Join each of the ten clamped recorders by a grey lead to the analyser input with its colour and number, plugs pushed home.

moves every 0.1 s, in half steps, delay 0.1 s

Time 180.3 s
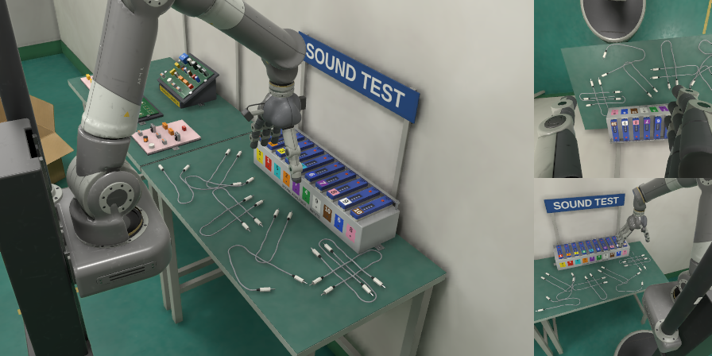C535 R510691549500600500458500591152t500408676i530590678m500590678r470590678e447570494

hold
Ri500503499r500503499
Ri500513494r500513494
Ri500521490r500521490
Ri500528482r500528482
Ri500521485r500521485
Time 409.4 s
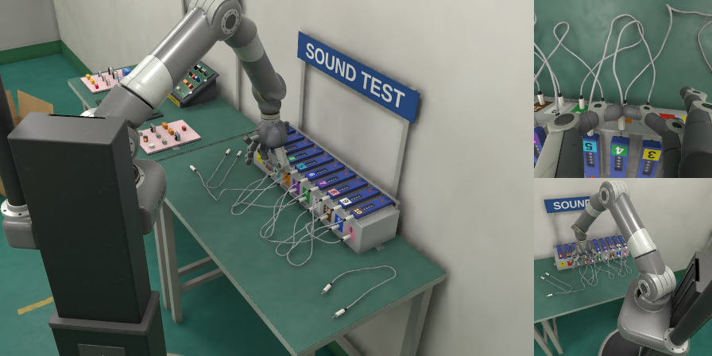C535 R509754627506600493445509583000t500487658i530601673m500509660r470600673e471611575

R507502504
R506502503
R506504503
R506504503500498500500
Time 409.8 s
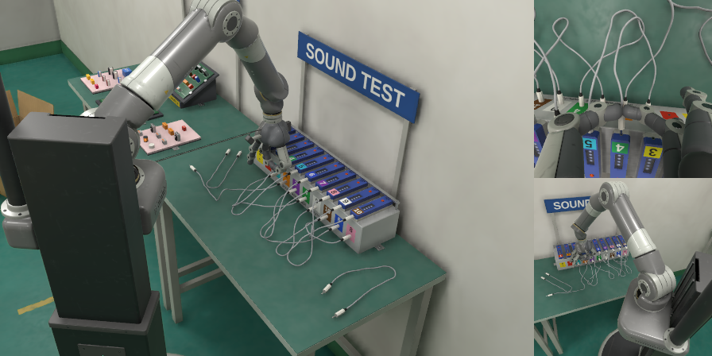C535 R510754628506600493445509583000t500487658i530601673m500509660r470600673e471612576

R507502502500496500500
hold
R504498502
hold
hold
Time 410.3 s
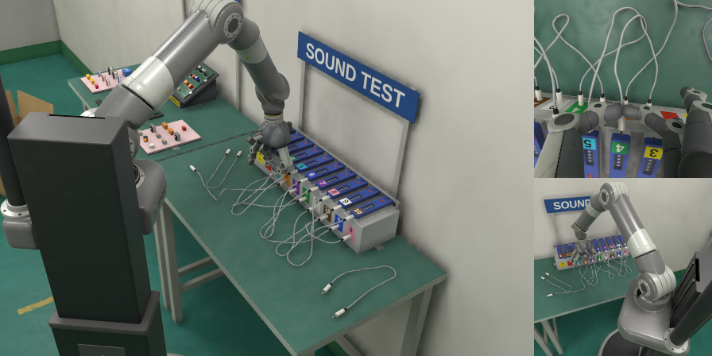C535 R511754628506600493443509582000t500487658i530601673m500509660r470600673e472612576

R503494503501496499500
R503488503503494497500
R503484506504494496500
R504486507503494494500
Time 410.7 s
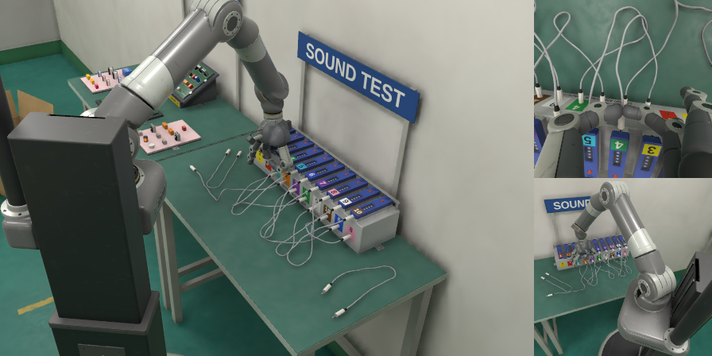C535 R511753628508600495441508580000t500487658i530601673m500509660r470600673e471611575

R507490507502492496500
R505494506503492497500
R510496507
R512496510501496499500
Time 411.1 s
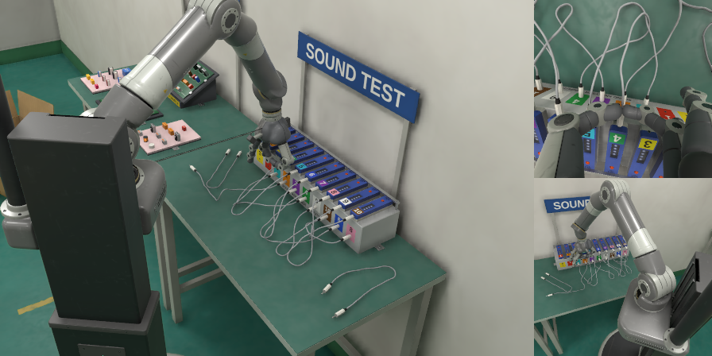C535 R511752629510599497437509578000t500487658i530601673m500509660r470600673e471610575

R515496513
R516494515
R515494513
R515496510
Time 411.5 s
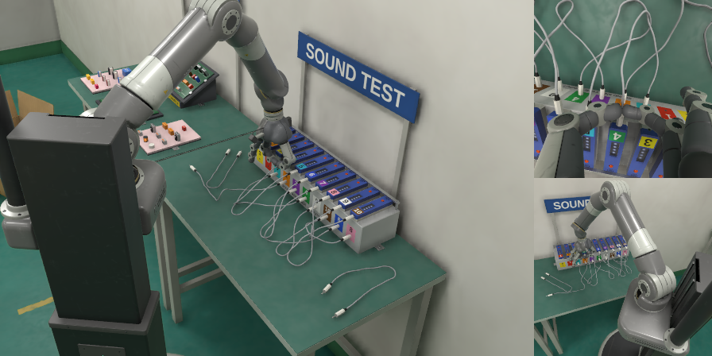C535 R512752630509600496437509577000t500486659i530601673m500509660r470600673e471611575

hold
hold
R505494506
R497494500
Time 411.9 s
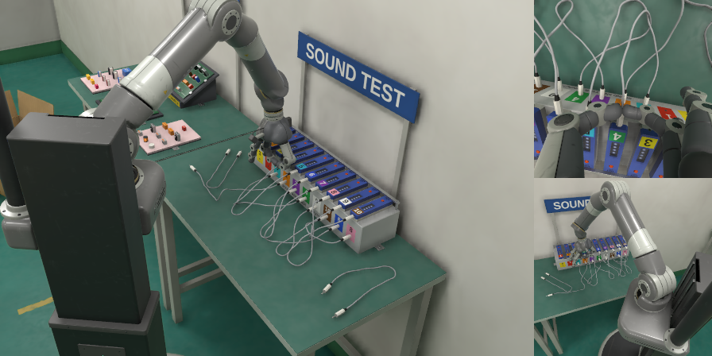C535 R512752630510599497437509577000t500486659i530601673m500509660r470600673e471610575

R496496498
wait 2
Rt500502499m500497499
Rt500501500m500499500
Rt500498500m500502500
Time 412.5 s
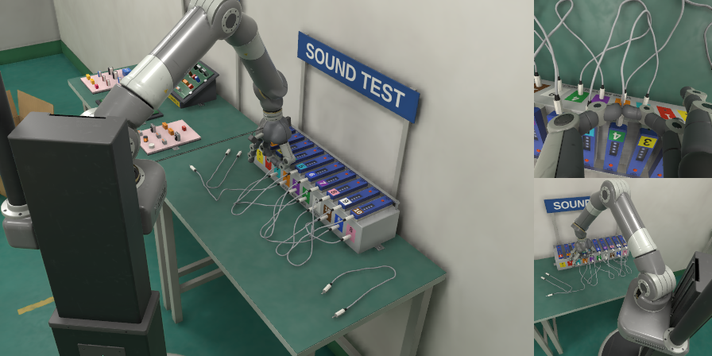C535 R512751630510599497436509577000t500486659i530601673m500508660r470600673e471609574

Rt500497500m500504500
Rt500495500m500505500
Rt500493499i500509495m500509500r500509495
Rt500495499i500516490r500514492
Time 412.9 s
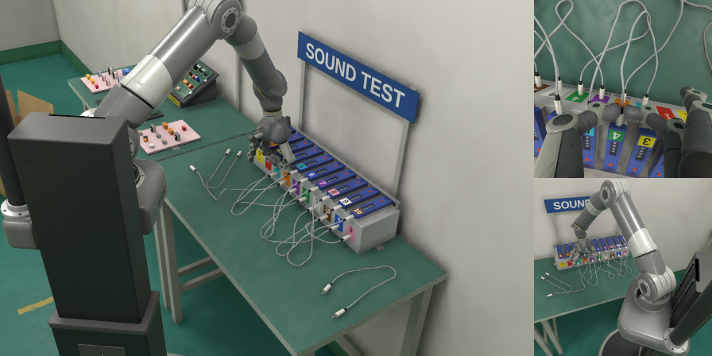C535 R512751630510599497436509577006t500483659i530601673m500512660r470600673e470609574

Ri500516489r500515491
Ri500514490r500513491
Ri500510492r500511492
Rr500509493
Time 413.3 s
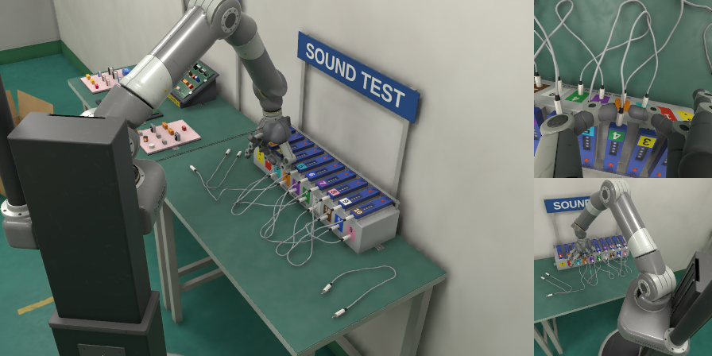C535 R512751630510599497436509577016t500479658i530620661m500518660r470617663e470609574

Ri500503497r500506495
hold
R500498500i500503497
R494488497i500504496
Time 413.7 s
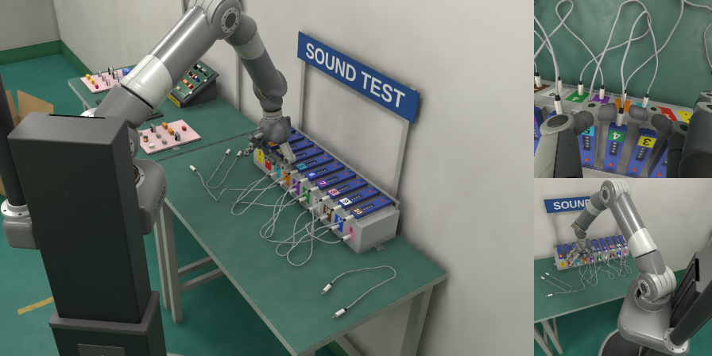C535 R512751630510599497436509577017t500479658i530622660m500519660r470624657e470609574

R485470490
R466462496500496500500
R447464514501488501500
R439478549501476504500i500503497
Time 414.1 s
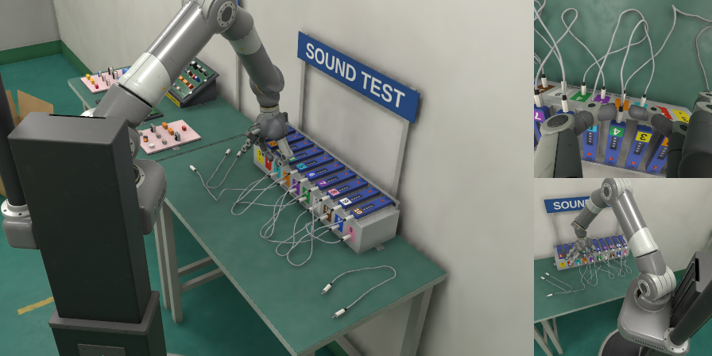C535 R506745629510599498434508575017t500479658i530622660m500519660r470624657e466603572

R443490586500466506500
R447498607498460507500
R449498613500460508500
R448498614501460507500i500503497
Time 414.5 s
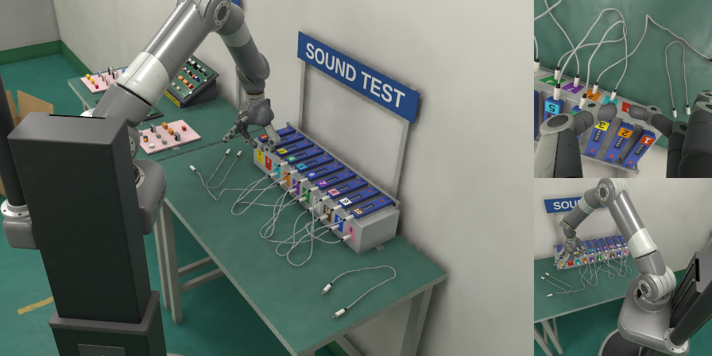C535 R494743649506600500417505555017t500479658i530621660m500519660r470624657e465610580

R449498613501460507500
R448500614501460507500
R449502613501460507500i500503497
R456528596500466506500
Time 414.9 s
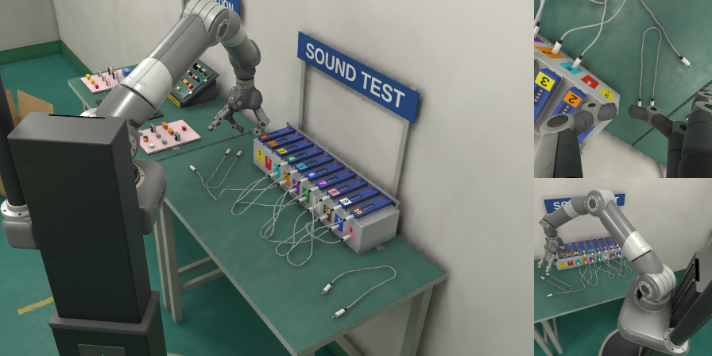C535 R483742674500600501404499527017t500479658i530620661m500519660r470624657e462626592

R472574567500476503500
R483602540501486501500i500503497
R494600522503492500500
R497578511i500503497
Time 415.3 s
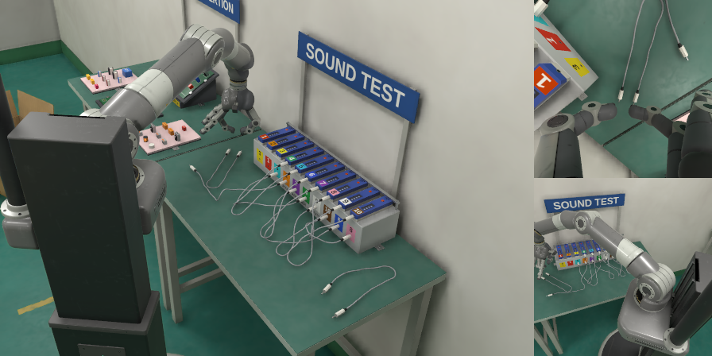C535 R477759687497600499401497511017t500479658i530618663m500519660r470624657e458648602

R501554504503500500500i500503497
R503530500
R503510500
hold
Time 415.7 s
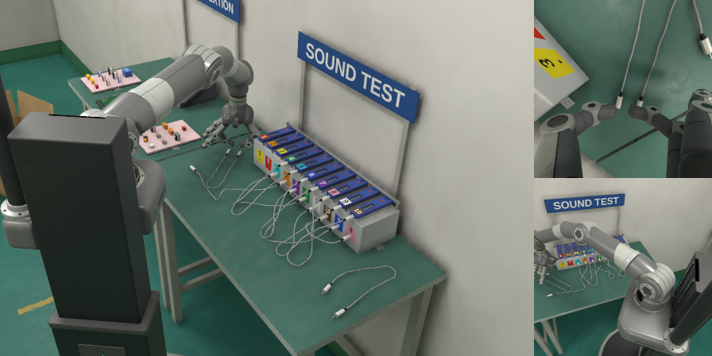C535 R476769688496600500401496510017t500479658i530616665m500519660r470624657e457655603

R500500500i500506495
hold
hold
Ri500505496
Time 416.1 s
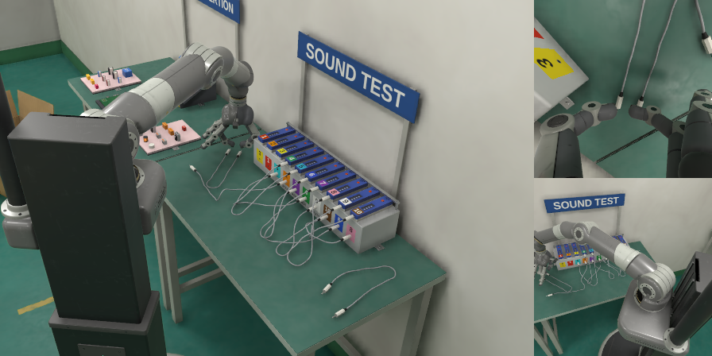C535 R476769688497600500401497510017t500479658i530618663m500519660r470624657e458655603

R500508497i500505496
R499524490500504500500i500505496
R499536487500508500500i500504496
R500536489500506500500i500503497
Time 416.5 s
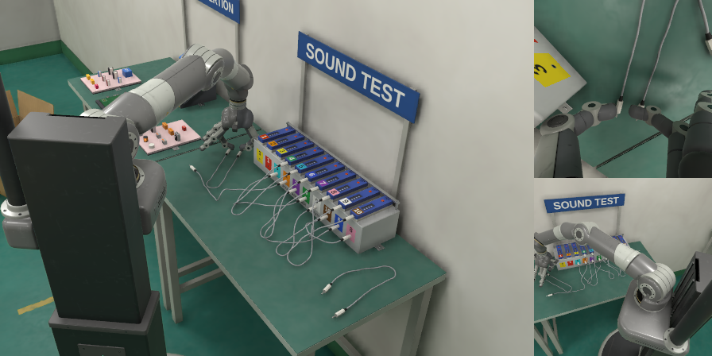C535 R476774687497600500401497513017t500479658i530623659m500519660r470624657e458656603

R500532492500504500500
R500526497
R501518499
Rt500501500
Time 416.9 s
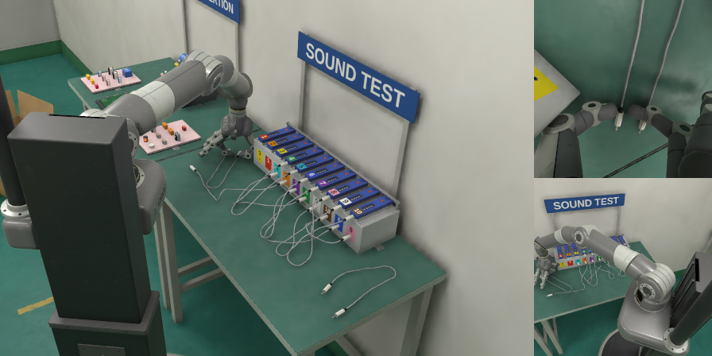C535 R476779686497600500401497514017t500479658i530624657m500519660r470624657e458660603

hold
Rt500504500m500496500
Rt500505500m500495500
Rm500495500
Rt500504500m500495500
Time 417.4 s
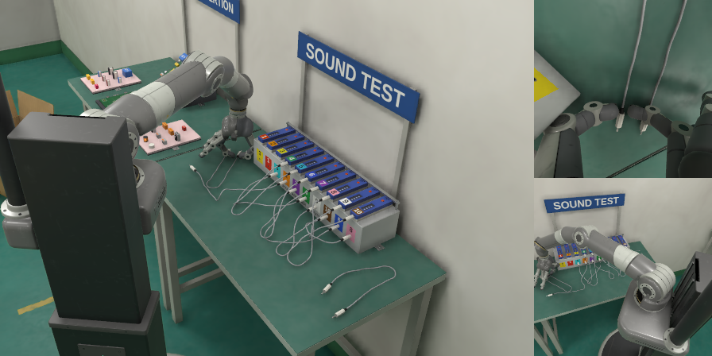C535 R476779686497600500401497514010t500483658i530624657m500515660r470624657e458660603

Rt500504500m500495500
Rm500495500
Rt500504500m500495500
Rt500500499m500499499
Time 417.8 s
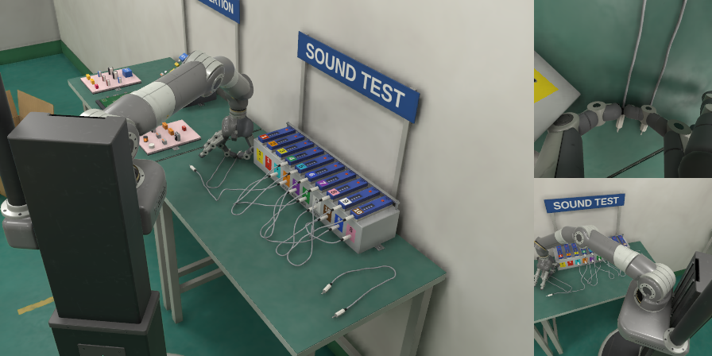C535 R476779686497600500401497515001t500486658i530624657m500510660r470624657e458660603

Rt500500498i500496504m500498498r500496504
Ri500493506r500493506
Rt500502499i500493506m500496499r500493506
R500496500
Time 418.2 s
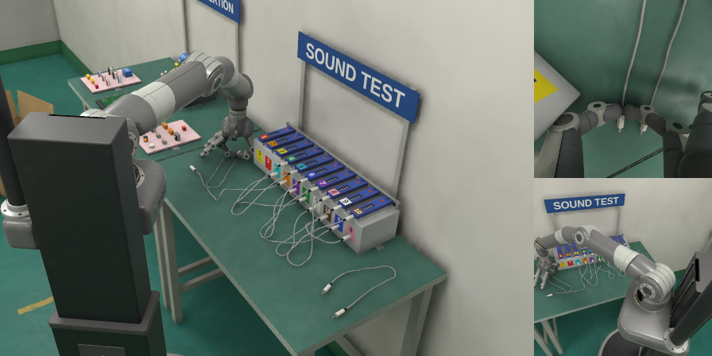C535 R476779686497600500401497515000t500486657i530620661m500509659r470620661e458660603

R500490500i500495503r500495504
R500482500i500496503m500498499r500495504
R500476500i500495503
R500470500t500502499i500496503r500498501
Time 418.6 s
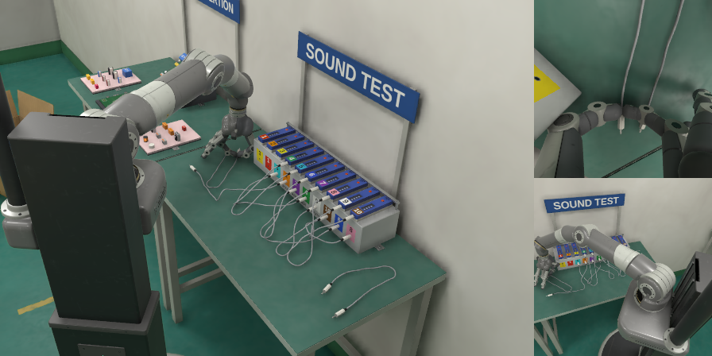C535 R476777686497600500401497515000t500486658i530615665m500508660r470614666e458657602

R499468499
R500470500
R499478499r500498501
R500488500
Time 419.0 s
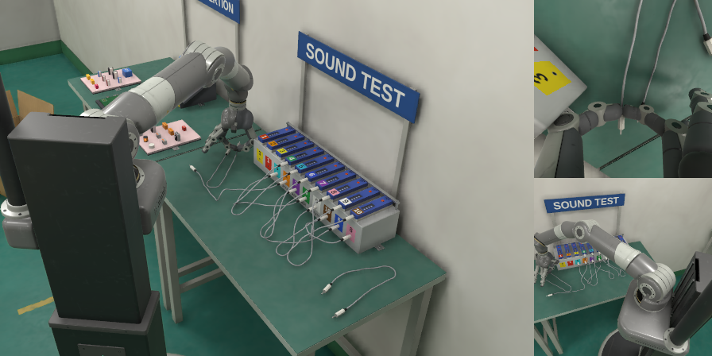C535 R476770685497600500401497515000t500487658i530611668m500508660r470613666e459652602

hold
hold
hold
R500478500
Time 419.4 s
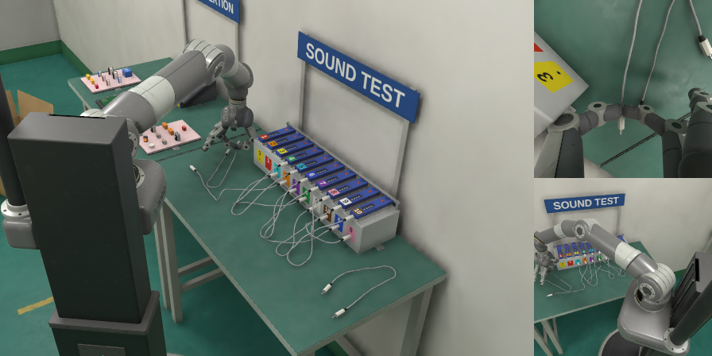C535 R476770686497600500401497515000t500487658i530611668m500508660r470611667e459651602

R500452500
R500430500
R499422499
R502414490500506500500e508434479
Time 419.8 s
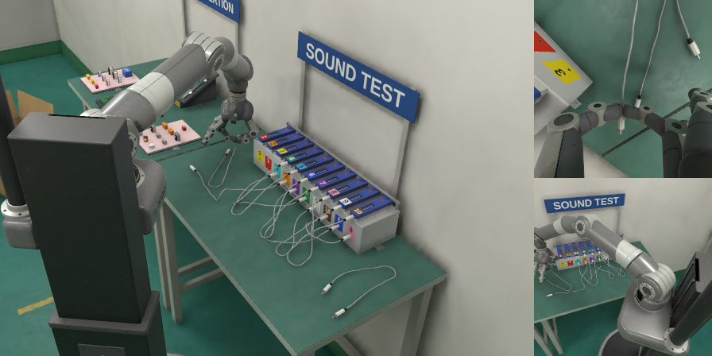C535 R476758686497600501401497515000t500487658i530611668m500508660r470611667e459641600

R506418478499514499500
R514452451499530496500i500499501m500497498r500499501
R518496426497544494500i500498501r500498502
R521530414497550494500t500503499i500497502m500496498r500496502
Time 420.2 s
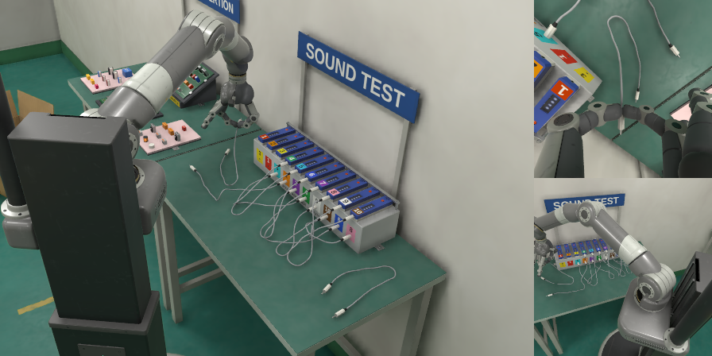C535 R478745678499600501405499531000t500487658i530611668m500508660r470611668e461625593

R523548416496550493500i500497502r500495503
R523558419495548494500i500495503
R521558420495548494500m500495497r500495503
R521558423495546494500i500496502r500495503
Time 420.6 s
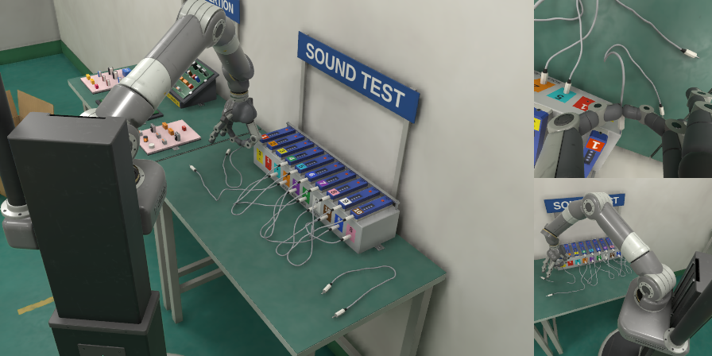C535 R483756659504600497423505564000t500487658i530606671m500508660r470606670e461620590

R519560433496542496500i500496502r500495503
R525560463497528497500
R533550494499514499500i500497502
R531532510
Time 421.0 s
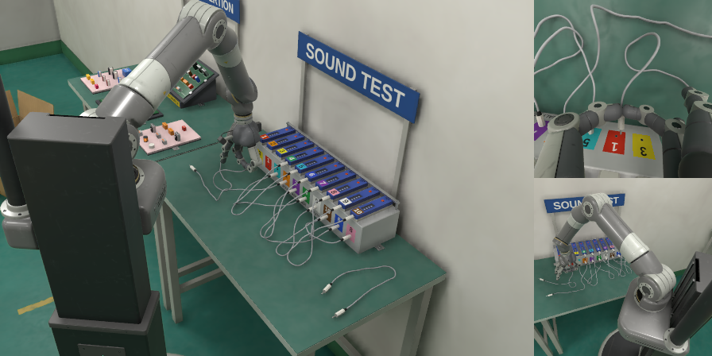C535 R488769647506600493443509582000t500487658i530602673m500508660r470601674e463626592

R524514514
R512502510
hold
R500500500
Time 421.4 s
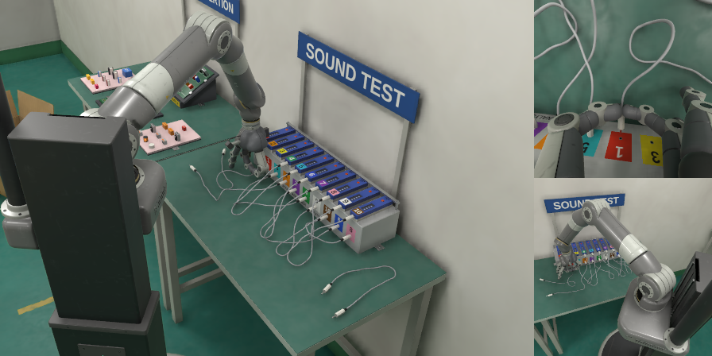C535 R493772650505600493444509583000t500487658i530601674m500508660r470601674e464630593

hold
hold
R503498503
R507496504
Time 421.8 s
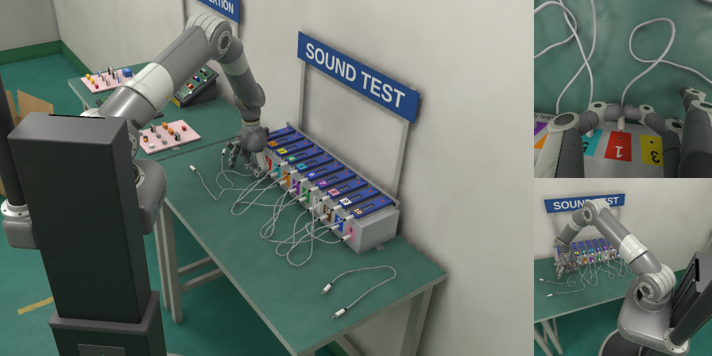C535 R493772650506600493444509583000t500487658i530601674m500508660r470601674e464630593

R508500506
R507502504
R506502503
R506502503
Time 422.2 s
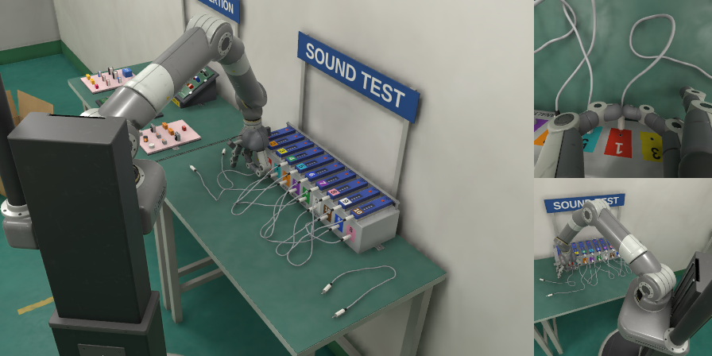C535 R494772651506600493444509583000t500487658i530601674m500508660r470601674e465631593

R506504503500498500500
R506502503
R506500503500498500500
hold
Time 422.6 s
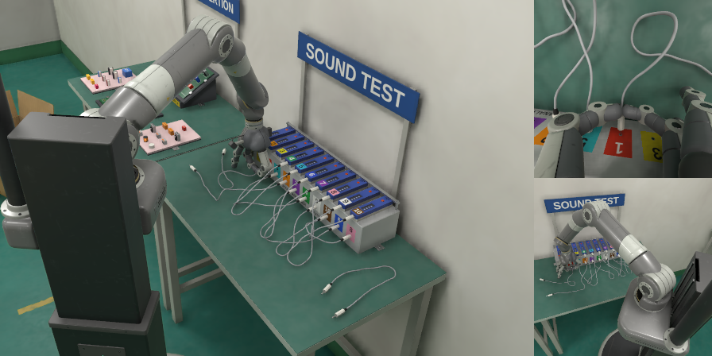C535 R495773651505600493443509582000t500487658i530601674m500508660r470601674e465632593

hold
R503492503501498499500
R504486504503496497500
R504486504503494494500
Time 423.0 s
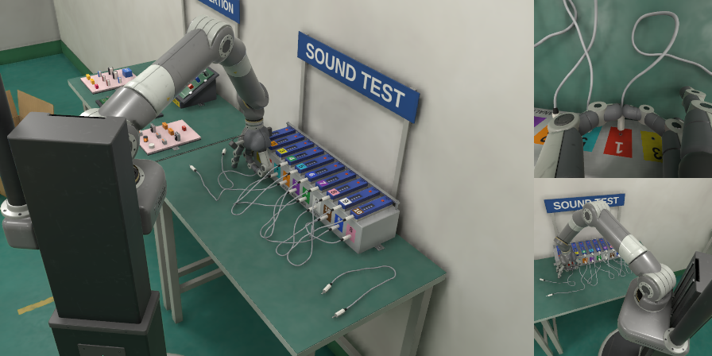C535 R495772651506600494442509581000t500487658i530601674m500508660r470601674e465631593

R504490504503492494500
R504492507504492496500
R508492509503492497500
R511494509501494499500
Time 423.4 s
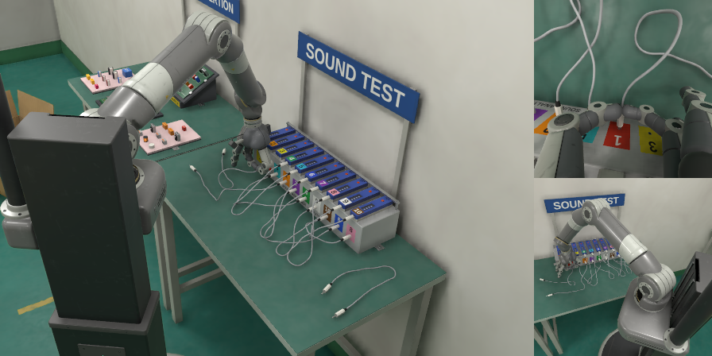C535 R496770652509599496438509578000t500486659i530601674m500509660r470601674e464629592

R514496512
R515494513
R518492516
R518494516
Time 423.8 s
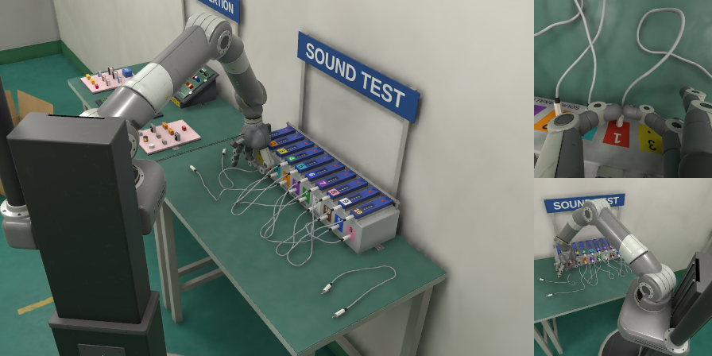C535 R497770653509599496437509577000t500486659i530601674m500508660r470601674e465630592

R515496510
hold
hold
R505494506
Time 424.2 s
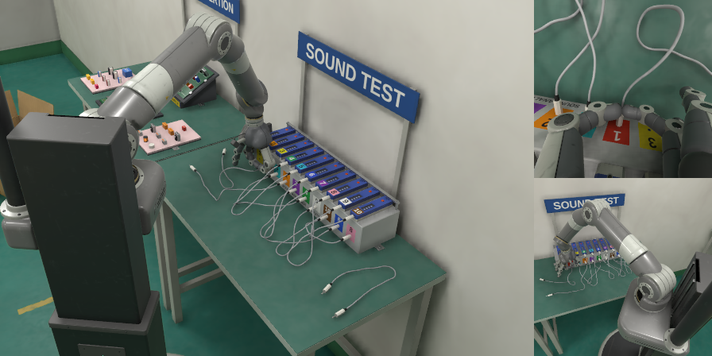C535 R497770653509600496437509577000t500486659i530601674m500508660r470601674e465630592

R497494500
R496496498
hold
hold
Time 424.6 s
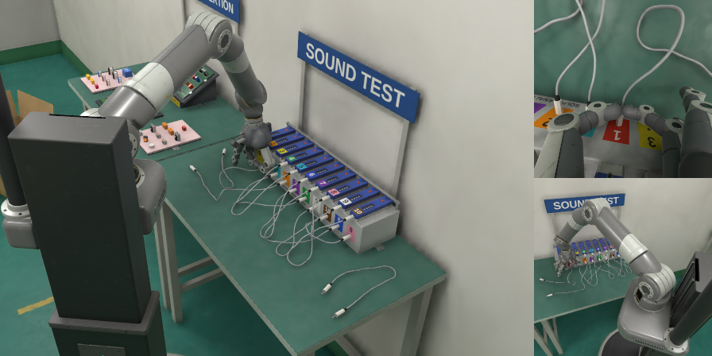C535 R497770653510599497437509577000t500486659i530601674m500508660r470601674e464629592

Rt500502499m500498499
Rt500501500m500499500
Rt500498500m500502500
Rt500497500m500503500
Rt500495500m500505500
Rt500493499i500507496m500509500r500507496
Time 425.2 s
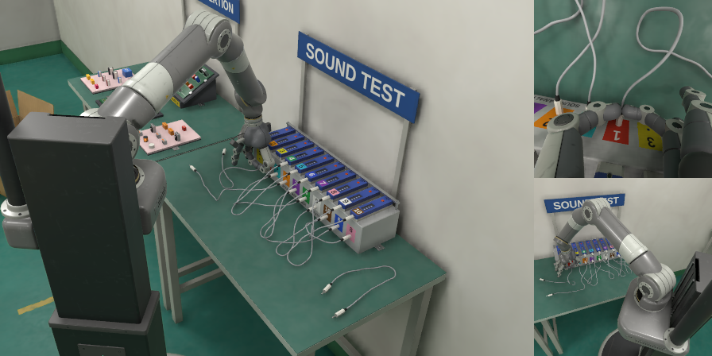C535 R497770653510599497437508577002t500484659i530601674m500510660r470601674e464629592

Rt500495499i500515490r500515491
Ri500516490r500516490
Ri500515489r500515490
Ri500511491r500510492
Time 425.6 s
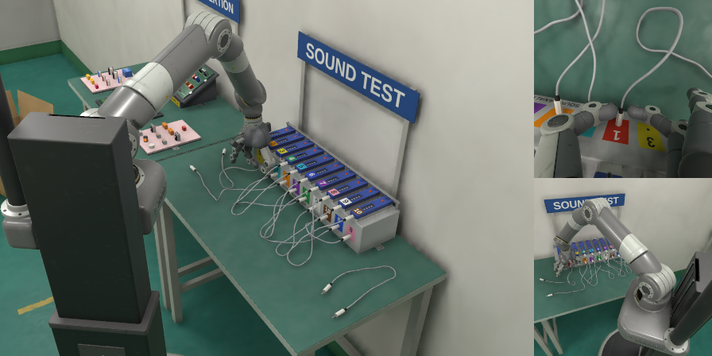C535 R497770653510599497437509577016t500479658i530615665m500518660r470615665e464629592

Rr500507494
Ri500506494r500505496
hold
R499498499
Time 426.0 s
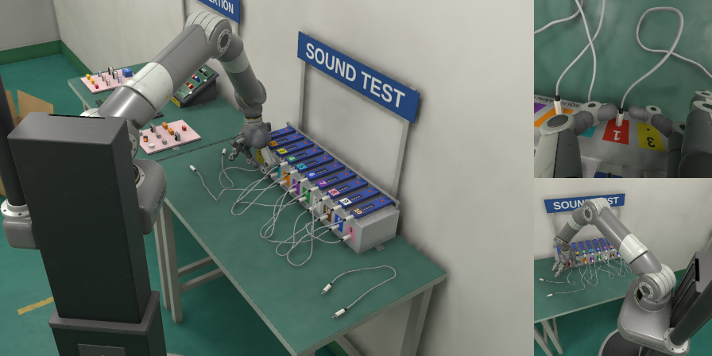C535 R497770653510599497437509577016t500479658i530618663m500518660r470623659e464629592

R494488497
R486470491r500501499
R478452477500504500500
R469440458500510500500
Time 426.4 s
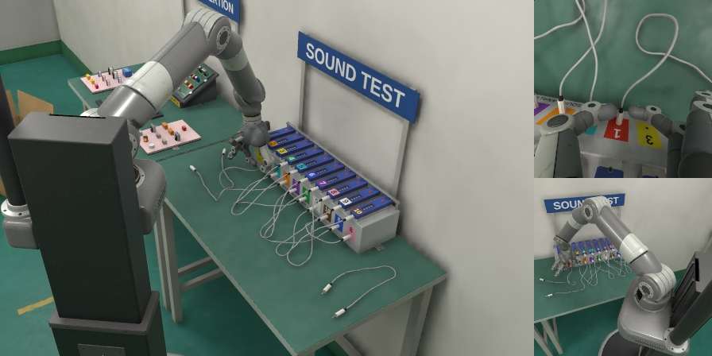C535 R495765651510599497437508577016t500479658i530619662m500518660r470624657e462622590

R477430440500522500500
R501420428500538503500t500501500
R520426413500552503500
R529444399500562503500
